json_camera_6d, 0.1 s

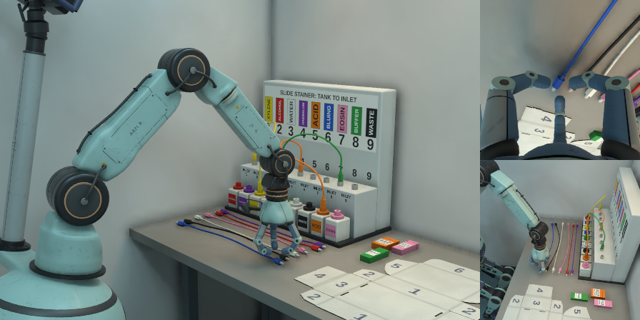R 97 248 1612, 0 98 20, 83 -12 55, 32, tips 0 -24 133, 21 12 132, -21 12 132. Base. Camera 610, 0 -98 -21
{"arm": {"position": [0.097, 0.248, 1.612], "rotation": [-0.563, -0.168, 0.809, 0.827, -0.116, 0.551], "gripper": 0.032, "thumb": [0.000, -0.024, 0.133], "index": [0.021, 0.012, 0.132], "middle": [-0.021, 0.012, 0.132]}, "base": [0.000, 0.000, 0.000]}

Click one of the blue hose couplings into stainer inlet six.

{"arm": {"position": [0.095, 0.253, 1.617], "rotation": [-0.537, -0.172, 0.826, 0.843, -0.141, 0.519], "gripper": 0.032, "thumb": [0.000, -0.024, 0.132], "index": [0.021, 0.012, 0.132], "middle": [-0.021, 0.012, 0.132]}, "base": [0.000, 0.000, 0.000]}
